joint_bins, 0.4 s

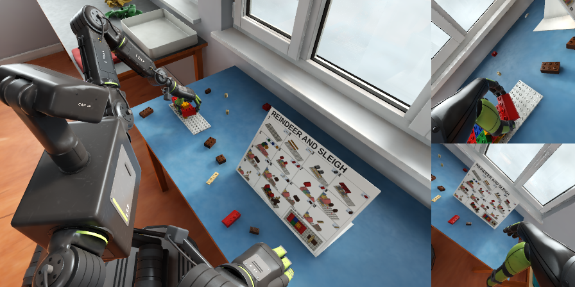R joints 108 72 -69 121 103 -84 19, 380 -243 337, 0 0 -100, 83 56 0, 96, tips 15 -12 123, 21 106 124, 4 106 125, -13 107 122, -28 104 102. L joints 23 128 -77 123 -27 -4 135, 243 535 78, 0 2 -100, -98 -20 0, 57, tips 15 -10 124, 23 -82 125, 6 -82 125, -10 -42 56, -22 -42 51. Torso joints 326. Base. Camera 316 -372 875, 3 66 -75, 100 -8 -2

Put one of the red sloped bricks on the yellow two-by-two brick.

128 128 128 128 128 128 128 255 128 128 128 128 128 128 128 128 128 128 128 128 128 128 128 97 129 140 120 162 106 146 113 127 128 128 129 128 128 128 128 128 128 127 127 128 128 128 128 128 128 128
